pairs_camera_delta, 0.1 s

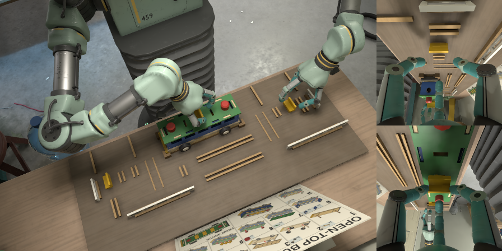R 46 -50 870, 46 25 85, 6 -97 25, 38, tips 0 -32 147, 26 16 147, -16 10 143. L 337 -92 931, -32 56 77, 76 64 -15, 64, tips 0 40 146, 34 -20 146, -35 -20 146. Base. Camera 914, -9 -44 -89

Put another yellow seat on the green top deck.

R: position x=+2 y=+0 z=+5 rotation rx=-2.0 ry=-2.0 rz=+0.0 grip=-16 thumb thumb_x=+0 thumb_y=+9 thumb_z=-3 index index_x=-9 index_y=-12 index_z=-4 middle middle_x=+1 middle_y=-1 middle_z=+0 | L: position x=+0 y=+0 z=+0 thumb thumb_x=+0 thumb_y=+0 thumb_z=+0 index index_x=+0 index_y=+0 index_z=+0 middle middle_x=+0 middle_y=+0 middle_z=+0 | base forward=+0 left=+0 turn_left=+0.0
